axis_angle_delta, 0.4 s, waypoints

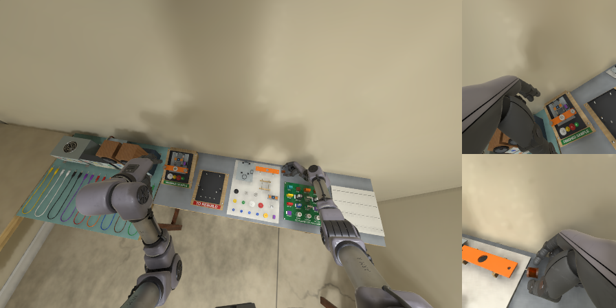R 507 -375 14, 5 57 -82, 97 -22 -10, 15, tips 15 26 124, 22 68 125, 5 43 74, -11 40 66, -27 38 60. L 428 264 374, 7 6 -100, -99 15 -6, 96, tips 15 12 123, 26 -105 124, 5 -106 125, -16 -106 122, -40 -102 103. Base. Head -6 64. Camera 221 -6 930, 43 -4 -90, -10 -100 0

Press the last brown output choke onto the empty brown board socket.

right position: 0.0 -0.1 -0.1; rotation: -0.68 -0.09 -0.73 0.2; gripper: 1.0; thumb: 0.0 0.4 0.0; index: 0.0 -0.3 0.0; middle: 0.0 0.0 0.1; ring: 0.0 0.0 0.1; little: 0.0 0.1 0.0
left position: 0.0 0.0 0.0; thumb: 0.0 0.0 0.0; little: 0.0 0.0 0.0
base: 0.0 0.0 0.0
